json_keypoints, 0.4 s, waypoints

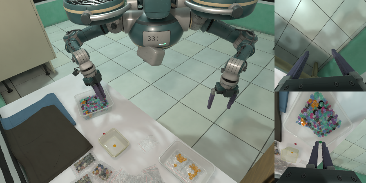R 265 -270 86, 10 24 -97, -92 39 0, 11. L 306 293 55, 0 0 -100, 0 100 0, 80. Camera 886 -41 692, -73 -6 -68, -4 100 -5
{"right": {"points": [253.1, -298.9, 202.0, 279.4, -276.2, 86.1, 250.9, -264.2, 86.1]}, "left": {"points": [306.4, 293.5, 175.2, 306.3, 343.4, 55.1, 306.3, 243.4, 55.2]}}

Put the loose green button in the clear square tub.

{"right": {"points": [225.1, -339.5, 173.4, 246.6, -317.4, 57.0, 228.4, -309.2, 56.9]}, "left": {"points": [306.6, 293.8, 175.3, 306.6, 343.8, 55.3, 306.6, 243.8, 55.3]}}
